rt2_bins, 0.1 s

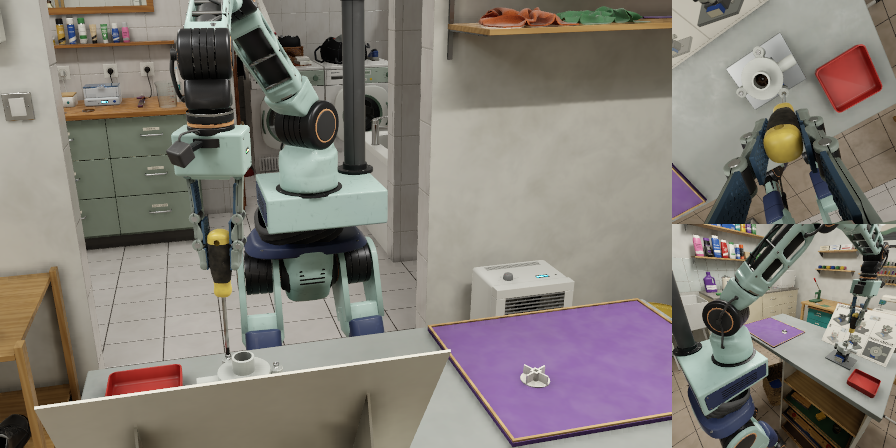R 546 -225 276, 0 -1 -100, -29 -96 1, 31. Base. Camera 1452 -252 636, -92 20 -34, 22 97 -2

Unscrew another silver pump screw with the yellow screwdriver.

0 128 128 128 128 127 168 255 128 128 128
